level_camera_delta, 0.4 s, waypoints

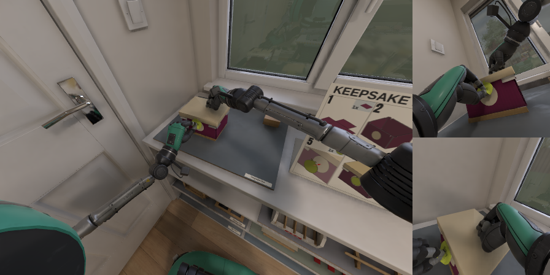R -12 327 508, -53 80 29, -9 -39 92, 0, tips 21 44 80, 17 48 125, 6 44 75, -10 40 66, -22 38 60. L -73 373 429, 53 34 78, -1 92 -39, 0, tips 16 -42 123, 17 -53 125, 6 -45 63, -10 -43 56, -22 -42 51. Base. Camera 458, -4 72 70, 100 6 0

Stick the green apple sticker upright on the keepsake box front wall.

R500506500499500499500t500501500i500499500m500500500r500500501l500500500 L503518506500500500500t501490497i501510496m500500500r500500500l500500500 B500500500
